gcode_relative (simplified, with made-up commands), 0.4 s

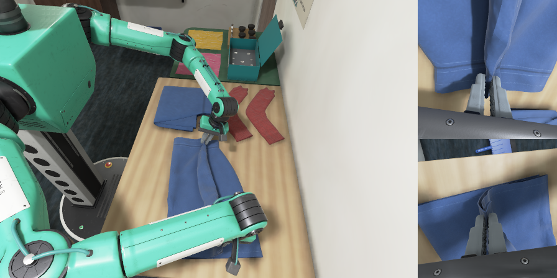R 668 -388 121, -18 -2 -98, -98 -9 18, 5. L 578 32 45, -34 -3 -94, -94 -8 34, 8. Base. Camera 630 -578 804, -4 63 -77, 100 9 3

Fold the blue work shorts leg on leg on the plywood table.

T1 G91 G1 X29.0 Y2.8 Z-34.2 A-0.4 B1.1 C0.2 S0.0
T2 G91 G1 X5.8 Y0.2 Z-6.5 A0.0 B0.8 C0.0 S4.3
